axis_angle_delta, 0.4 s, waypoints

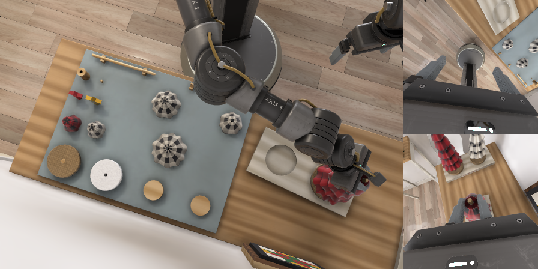R 737 88 270, 44 55 -71, 78 -62 0, 29. L 447 100 409, 0 0 -100, 0 -100 0, 110. Base. Camera 667 -325 1182, -15 4 -99, 23 97 0

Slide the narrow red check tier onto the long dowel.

right position: 0.0 0.0 -3.8; rotation: 0.23 0.21 0.95 0.5; gripper: 2.0
left position: 0.0 0.0 0.0
base: 0.0 0.0 0.0
